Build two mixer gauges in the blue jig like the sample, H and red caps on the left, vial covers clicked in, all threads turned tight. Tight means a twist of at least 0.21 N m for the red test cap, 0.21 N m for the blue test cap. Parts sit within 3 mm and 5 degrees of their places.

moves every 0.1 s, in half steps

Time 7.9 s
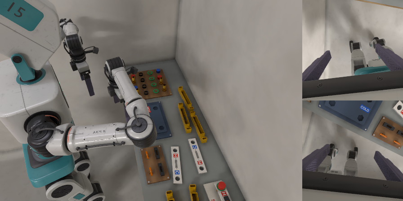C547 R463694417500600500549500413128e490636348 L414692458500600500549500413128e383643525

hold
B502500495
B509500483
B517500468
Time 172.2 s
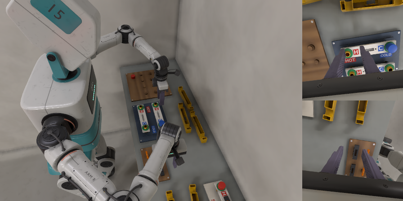C547 R514723360500600500402500479053e480648294 L510725466500600499526499403042e460651522

L499500626502432500500e435488552
L499500628502432500500
L497500625502432500500
L497500625502432500500
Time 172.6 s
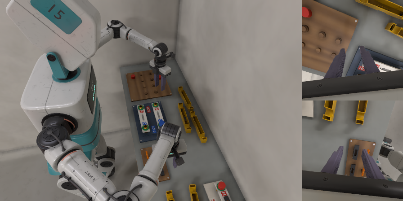C547 R514723360500600500402500479053e480648294 L510725494500600500572500430042e446649533

L499500626500432500500
L499500626500432500500
L499500626502432500500
L499502626502432500500
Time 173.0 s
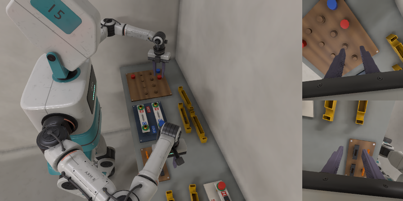C547 R514723360500600500402500479053e480648294 L509725522500600500597500476042e436649537

L498506621502434500500
L499514613502438500500e496496501
L500530595502446498500
L502538575502456498500
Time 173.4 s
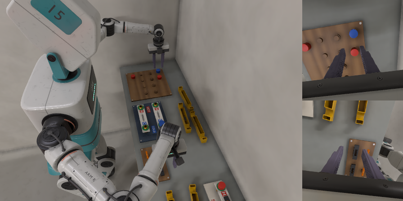C547 R514723360500600500402500479053e480648294 L509729547500600500597500524042e435650538

L500534551502470500500
L501522531502482500500
L502510514
hold
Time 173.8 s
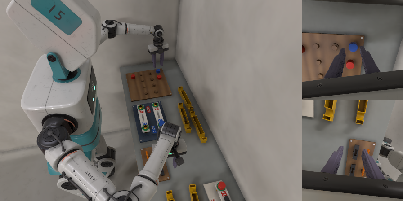C547 R514723360500600500402500479053e480648294 L509734555500600500592500540042e438652537

hold
L500508500500500498500
L500520500
L500534500
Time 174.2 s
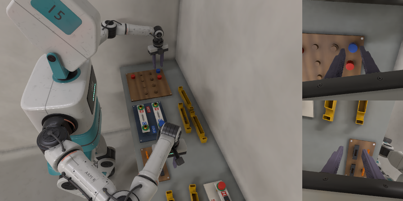C547 R514723360500600500402500479053e480648294 L509736555501600500592499540042e437652537

L500544500
L502538500
L500524500
L500514500
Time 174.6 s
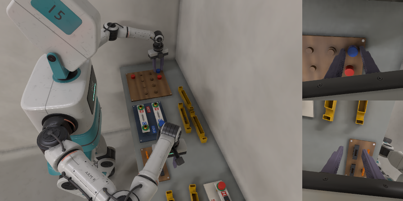C547 R514723360500600500402500479053e480648294 L509743555500600500592499539042e439655536

L500508500
hold
hold
L500500500500500500460
L500502500500500500460
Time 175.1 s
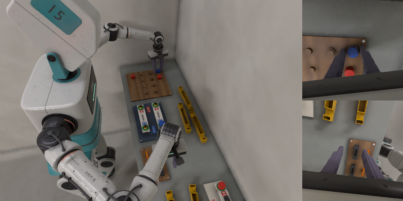C547 R514723360500600500402500479053e480648294 L509745555500600500592499539042e439656536

L500502500500500500460
hold
L500500500500500500468
hold
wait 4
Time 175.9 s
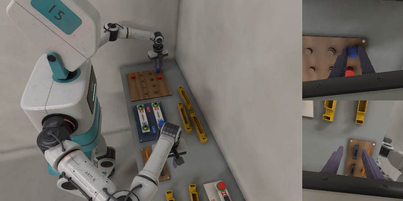C547 R514723360500600500402500479053e480648294 L509745555500600500592499539029e439656535

L500488500
L499472496500498500500
L497448483500490500500
L493432466500478502500
